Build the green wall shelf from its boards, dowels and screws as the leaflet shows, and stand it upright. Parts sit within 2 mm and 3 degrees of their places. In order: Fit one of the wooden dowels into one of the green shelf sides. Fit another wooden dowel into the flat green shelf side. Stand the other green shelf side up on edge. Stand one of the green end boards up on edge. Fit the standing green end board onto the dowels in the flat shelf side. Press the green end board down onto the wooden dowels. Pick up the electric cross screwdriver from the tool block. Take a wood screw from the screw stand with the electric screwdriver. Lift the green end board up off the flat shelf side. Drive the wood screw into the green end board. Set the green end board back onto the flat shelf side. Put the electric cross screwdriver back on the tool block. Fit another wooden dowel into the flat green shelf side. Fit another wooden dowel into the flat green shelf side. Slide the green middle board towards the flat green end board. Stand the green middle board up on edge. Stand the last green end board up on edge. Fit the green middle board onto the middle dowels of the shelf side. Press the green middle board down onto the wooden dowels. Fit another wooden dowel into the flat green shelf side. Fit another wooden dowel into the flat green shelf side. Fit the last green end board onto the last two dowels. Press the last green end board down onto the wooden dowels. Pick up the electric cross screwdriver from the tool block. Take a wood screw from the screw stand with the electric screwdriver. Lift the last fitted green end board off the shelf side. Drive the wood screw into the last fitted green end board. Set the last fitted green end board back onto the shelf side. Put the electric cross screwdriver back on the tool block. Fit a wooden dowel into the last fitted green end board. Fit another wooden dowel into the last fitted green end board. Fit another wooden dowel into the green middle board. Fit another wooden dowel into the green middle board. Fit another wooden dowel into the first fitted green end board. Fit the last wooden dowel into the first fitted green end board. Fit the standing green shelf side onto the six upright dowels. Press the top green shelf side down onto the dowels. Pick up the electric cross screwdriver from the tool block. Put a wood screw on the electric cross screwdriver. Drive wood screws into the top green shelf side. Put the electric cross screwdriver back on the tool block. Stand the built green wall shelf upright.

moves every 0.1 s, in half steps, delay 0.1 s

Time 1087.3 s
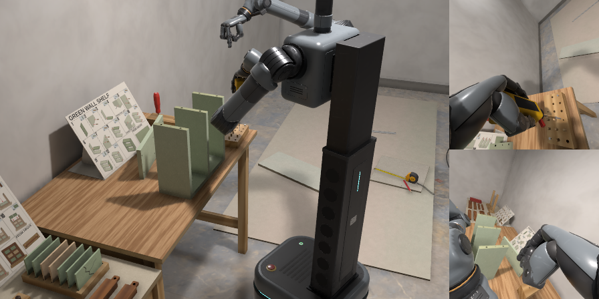C529 R507656763485593467412472461000t524544581i524548624m506544575r487541567e617650805 L520709762478597496518500402035t519479623i526428625m506428625r486433621e500697664

hold
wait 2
Lt507445469r500507498
L500494500
L500476500
L497458497e489486515
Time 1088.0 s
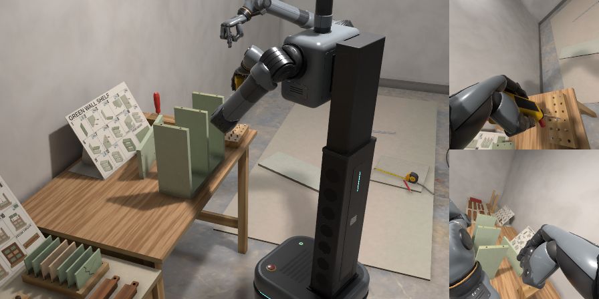C529 R507656763485593467412472461000t524544581i524548624m506544575r487541567e617650805 L520707762478597496518500402035t518479623i526428625m506428625r486433621e499696665

L475450487500498500500
L448450474500494500500
L426456464499492498500
L415460458497492499500
L410460456498492501500
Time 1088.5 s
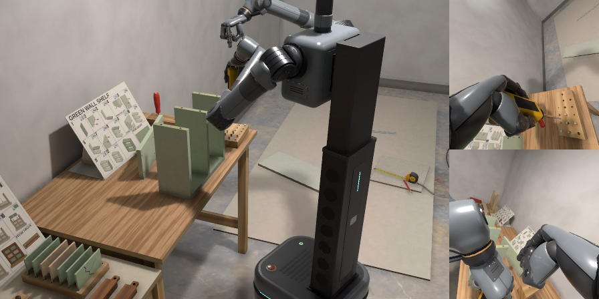C529 R507656763485593467412472461000t524544581i524548624m506544575r487541567e617650805 L507695756479598495522500403035t518479623i526428624m506428625r486433621e494692661

L410458458500490500500
L412460457500490500500
L412462457498492501500
L410466456498492501500
L407468455498490501500
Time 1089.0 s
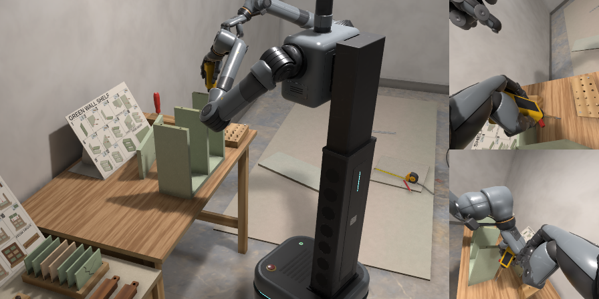C529 R507656763485593467412472461000t524544581i524548624m506544575r487541567e617650805 L482685745479598492530499405035t518479623i526428624m506428625r486433621e490688651

L407472455501490502500
L410478456501490502500
L409484454498490501500
L407488455498492501500t506445469r500507498
L404492454498492501500
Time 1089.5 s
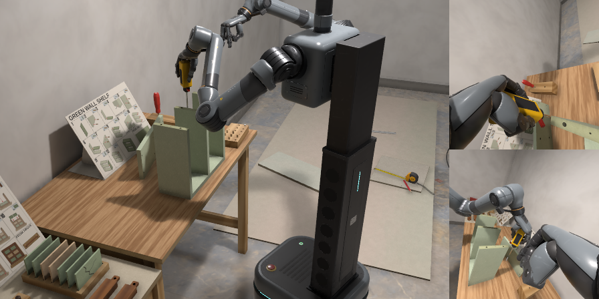C529 R507656763485593467412472461000t524544581i524548624m506544575r487541567e617650805 L457680734480598490538499408035t518479623i526428624m506428625r486433621e487684643

L404496454500490500500
L406498453500490500500
L408498452499492503500
L411498455499492503500
L420494460
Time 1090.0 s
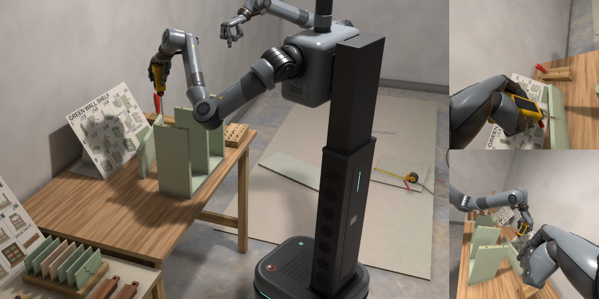C529 R507656763485593467412472461000t524544581i524548624m506544575r487541567e617650805 L430680722481597488545498411035t516479623i526428624m506427625r486432621e484679639

L458480479500502500500
L504464498500510500500
L547450519501520502500
L574440531501526502500
L585438536500530500500
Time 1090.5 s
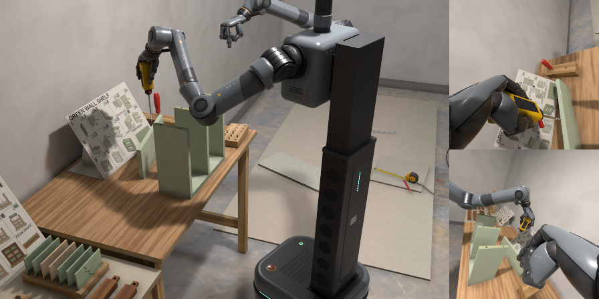C529 R506656763485593467412472461000t524544581i524548624m506544575r487541567e617650805 L428672721480597490537498407035t515479623i526428624m506427625r486432621e482675640

L583440536500530500500
L578442534500528500500
L572448532499524498500
L558458525499520498500t510445468r500509497e485476515
L543468519500514500500e486470497
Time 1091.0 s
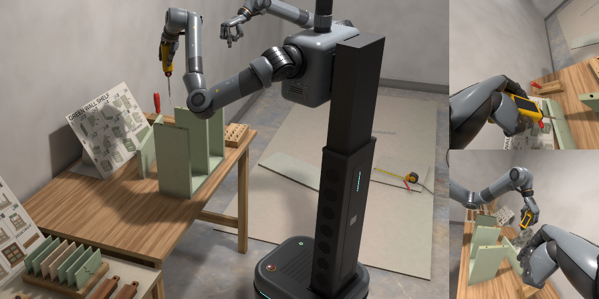C529 R507656763485593467412472461000t524544581i524548624m506544575r487541567e617650805 L449657729478597495513498401035t516479623i526428624m506427625r486432621e479671646

L523482508500508500500e492478491
hold
hold
hold
Lt509445469r500508498
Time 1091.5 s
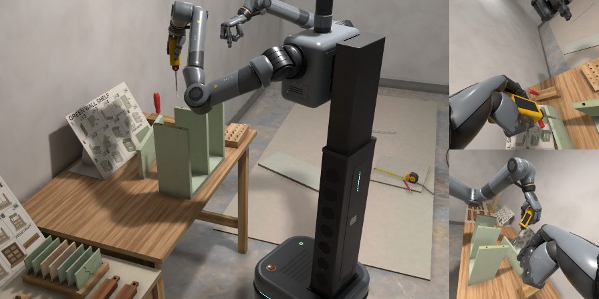C529 R507656763485593467412472461000t524544581i524548624m506544575r487541567e617650805 L453655730477597496507498400035t517479623i526428624m506427625r486432621e478668645

L503498501
hold
L503496501
hold
hold
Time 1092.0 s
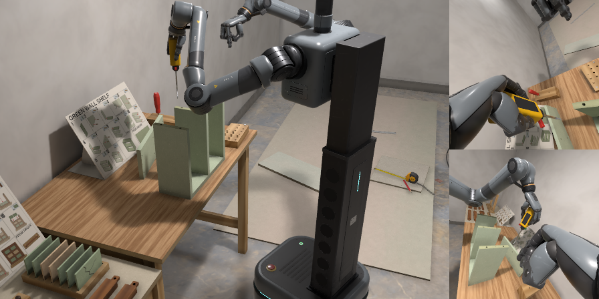C529 R507656763485593467412472461000t524544581i524548624m506544575r487541567e617650805 L453655731477597496507498400035t517479623i526428624m506427625r486432621e477668645

hold
R502494499 L502494499
R502482499e500482500 L502480499e501482502
R502464499e500464500 L502462499e501464502
R502452499e500454500 L502450499e498452501
R502450499e498454501 L504448498e497452503
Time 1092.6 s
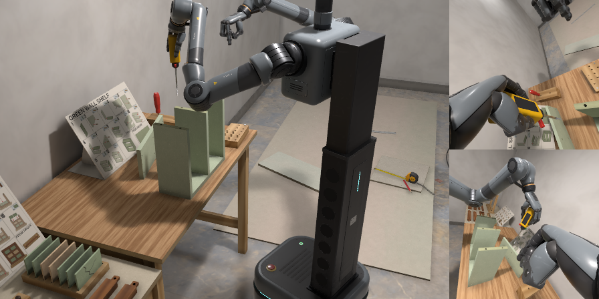C529 R507651763485593467412472461000t524544581i524548624m506544575r487541567e617644805 L453649731477597496507498400035t517479623i526428624m506427625r486432621e477661645

R502452499e498456501 L502448499e497454503
R500460500e500462500 L500460500e500460500
R500476500e502470499 L500476500e503470497
hold
R502500499
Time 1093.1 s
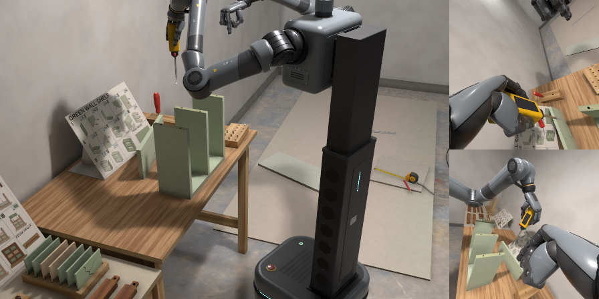C529 R507641763485593467412472461000t524544581i524548624m506544575r487541567e617635805 L453640731477597496507498400035t517479623i526428624m506427625r486432621e478653645

hold
hold
hold
B497500504
B487500514
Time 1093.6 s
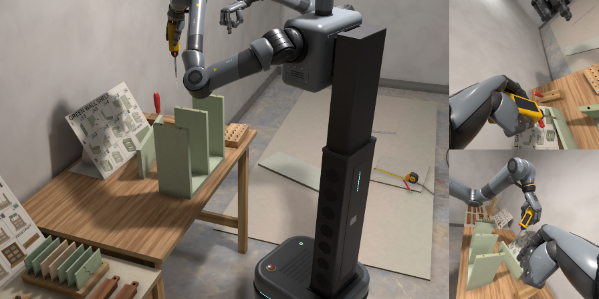C529 R507641763485593467412472461000t524544581i524548624m506544575r487541567e617635804 L453640731477597496507498400035t517479623i526428624m506427625r486432621e478653645

B474499530
R506496489 L508492488 B461498546
R510492481 L510490481 B450497557
R511492482 B442497564
L511492488 B439496567
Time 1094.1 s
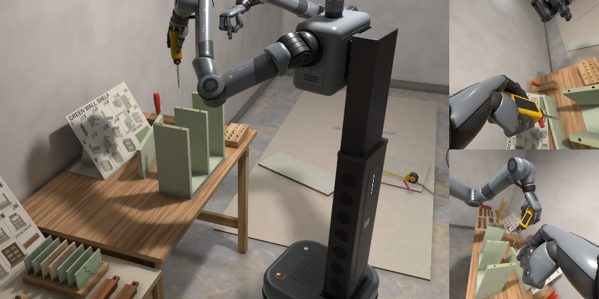C529 R508642737490593465419472449000t524544581i524548624m506544575r487541567e612635792 L460640697479597493522498403035t517479623i526428625m506427625r486432621e502653610

L508494500 B439496568
B442497563
B449497553
L499498508 B459498544
B471499531
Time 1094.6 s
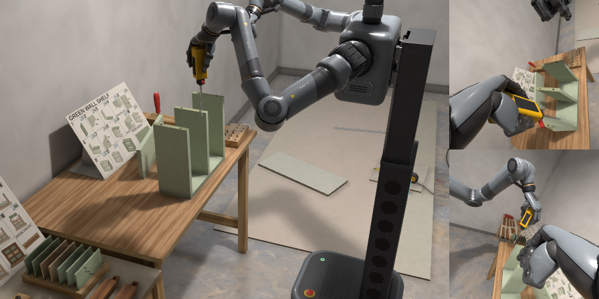C529 R523641695498593464433472431000t524544581i524548624m506544575r487541567e608635774 L485640644480597488544498410035t517479623i526428624m506427625r486432621e543653573

B485500514
R494504510 L492502512 B499500506
L490502514 B512500510
B523500522
L492502498 B533501536
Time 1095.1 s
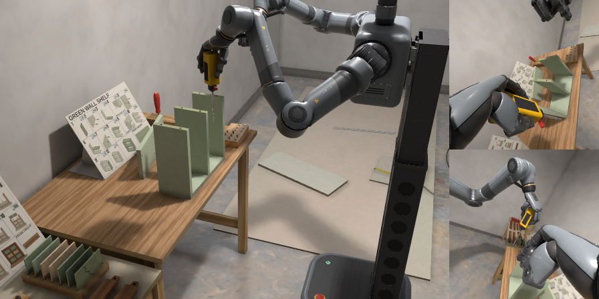C529 R523641689500593464437472428000t524544581i524548624m506544575r487541567e602635773 L489639636481597487549498413035t517479623i526428625m506427625r486432621e546653568

R492502492 B542502547
R495500490 B550502554
B556503556
L496500501500500498500 B561503560
R497502504 B563504562
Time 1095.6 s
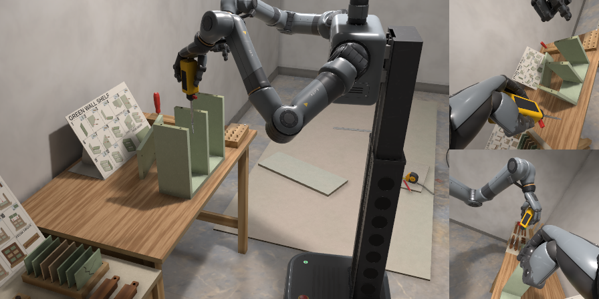C529 R493641671507593465452472417000t524544581i524548624m506544575r487541567e552635769 L469640613484597484564498424035t517479623i526428624m506427625r486432621e537653557

L500498500 B562504562
B560504560
B556503554
B550502547
B541502540
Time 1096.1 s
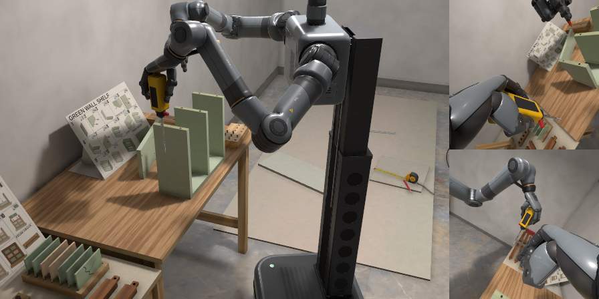C529 R460642645515593467471472408000t524544581i524548624m506544575r487541567e498635754 L449640583489598481580498440035t517479623i526428624m506427625r486432621e529653544

B532501532
L508492506 B522501520
R510494503 B511501509
R508496507
R508496507 L508494507499500502500
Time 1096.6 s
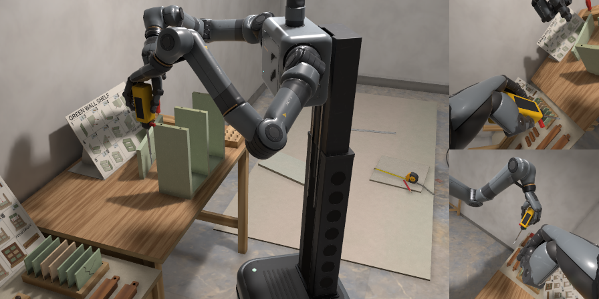C529 R448642632518593469479472406000t524544581i524548624m506544575r487541567e481635746 L442640570490598480585498447035t517479623i526428625m506427625r486432621e527653540

hold
hold
hold
hold
hold
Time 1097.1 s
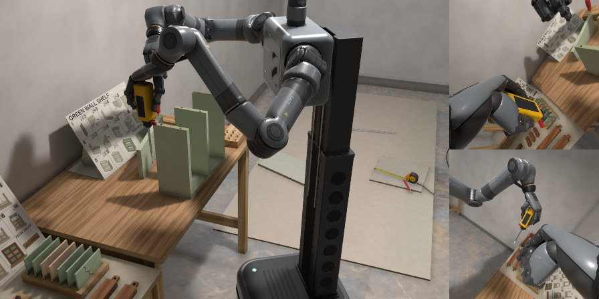C529 R449641633517593468479472406000t524544581i524548624m506544575r487541567e482635746 L443640571490597480585498447035t517479623i526428625m506427625r486432621e527653540

hold
Lt510445468r500508498
B500500500
Rt500500503i500504501m500500501
Rt498496522i502520504m500502515r500498508
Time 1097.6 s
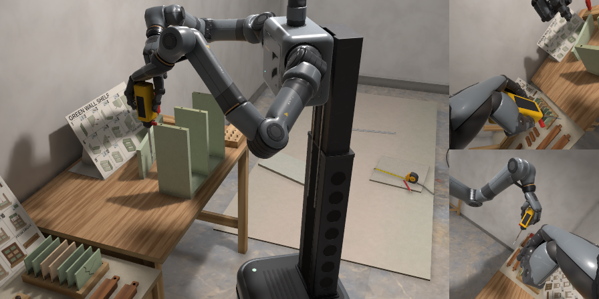C529 R449641633517593468479472406000t524544581i524548624m506544575r487541567e481635746 L443640571490597480585498447035t518479623i526428625m506428625r486433621e527653540

Rt496475540i504539504m500516536r500506532
Rt494452538i505550499m500547546r498530551
Rt495448521i504538497m500559533r496558546
Rt497465504i503525495m500543514r495557524
Rt499483497m500525501r497534505
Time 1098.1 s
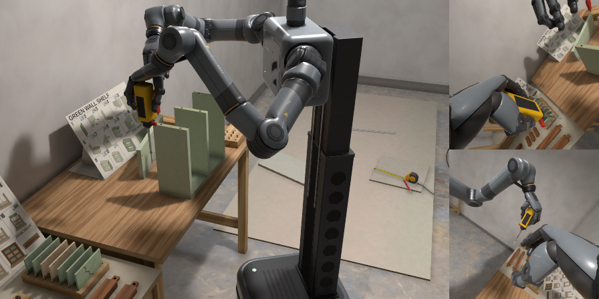C529 R449641633517593468479472406080t517497624i528596626m506592625r485578622e481635746 L443640571490597480585498447035t519479623i526427625m506428625r486433621e527653540

Rr498519497
Rt500497499r499509498
R502500501t500503501i500499500m500499500r500504498
R501514505502502504500t500514502i499493501m500492500r501494499 Lt507445469r500508498
R503532511509506508500t500519502i499489501m500488500r501488500
